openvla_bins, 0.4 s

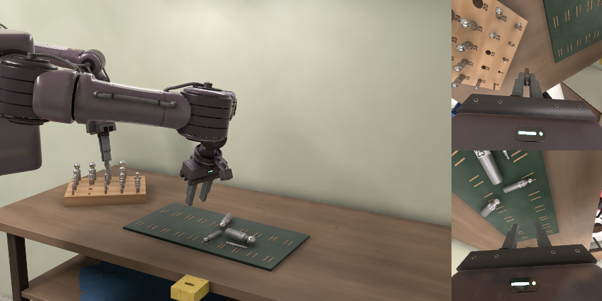R -77 124 1392, -23 81 54, -77 18 -61, 33. L -355 20 1586, 13 99 1, 50 -6 -86, 11. Base. Camera 586, 2 -97 -25

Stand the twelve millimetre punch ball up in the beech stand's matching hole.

185 156 121 91 115 93 78 81 130 179 169 117 150 0 128 128 128
